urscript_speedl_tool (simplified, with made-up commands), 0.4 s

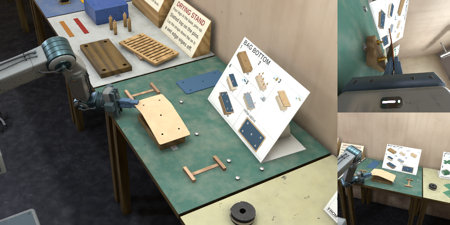R -131 1013 1395, 95 -12 -30, -12 -99 1, 3. Base. Camera 1090, 0 60 80, 100 0 0

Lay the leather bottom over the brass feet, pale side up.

speedl(in_tool([0.001, -0.029, -0.005, 0.20, -0.01, 0.04]), a=5)
rq_move(255)
set_base([0.000, 0.000, 0.000])
